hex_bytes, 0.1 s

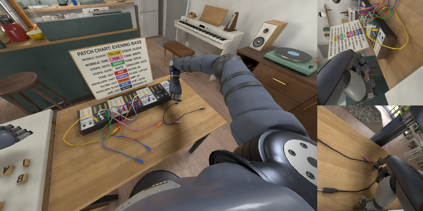R 108 527 477, -12 99 -9, 14 -8 -99, 45, tips 15 6 121, 15 88 122, 7 44 74, -10 40 66, -22 39 59. L -579 429 179, -38 70 60, -84 0 -54, 10, tips 17 -29 107, 17 -65 107, 6 -43 74, -10 -40 66, -21 -40 59. Base. Camera 604, 0 78 63, 100 0 0

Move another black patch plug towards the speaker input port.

89F7F48277ED93472287E800800800800800800800800800800800800800800800800800800800800800E3F800800800800800800800800800800800800800800800800800800
